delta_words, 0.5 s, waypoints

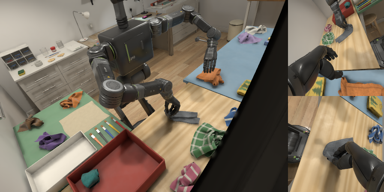R 24 754 718, -36 92 -16, 84 40 37, 1, tips 17 41 123, 21 59 126, 4 56 125, -13 51 122, -27 53 109. L 319 652 978, -3 100 -7, 41 7 91, 54, tips 15 -12 124, 21 -81 125, 4 -81 125, -13 -83 122, -28 -83 109. Base. Camera 1619, -11 64 76, 99 17 0

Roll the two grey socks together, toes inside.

R left 3 up 14 near 1 tipaway 2 ccw 5 tipright 4 close 1t500514494i499487495m500495498r500500500l500499500 L left 36 down 20 near 83 cw 14 close 9t500496500i500504500m500504500r500506500l500503500 B500500500
